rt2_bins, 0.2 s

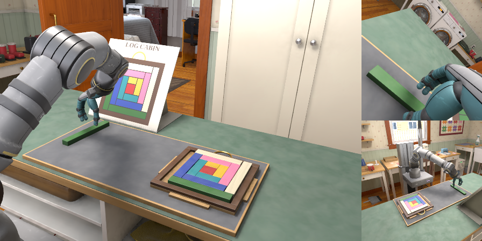R 521 182 70, 0 0 -100, 14 99 0, 43, tips 13 11 105, 18 67 106, 3 67 106. Base. Camera -163 -468 466, 82 41 -39, 45 -89 4

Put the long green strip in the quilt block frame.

0 129 133 121 128 128 136 118 128 128 128 128 128 128 128 128 128 128 128 128
